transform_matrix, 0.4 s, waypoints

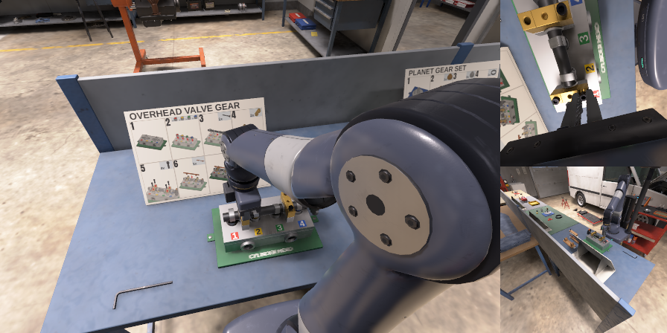R 361 83 142, 0 0 -100, -100 -7 0, 11. Base. Head -11 46. Camera 19 138 666, 68 -14 -72, -20 -98 0
matrix: 0.073 -0.997 -0.001 0.361 -0.997 -0.073 -0.001 0.083 0.001 0.001 -1.000 0.142; gripper: 0.011
base: 0.000 0.000 0.000
head: -0.200 0.801

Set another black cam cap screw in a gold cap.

matrix: -0.440 -0.898 0.004 0.361 -0.898 0.440 -0.002 0.081 0.000 -0.004 -1.000 0.142; gripper: 0.027
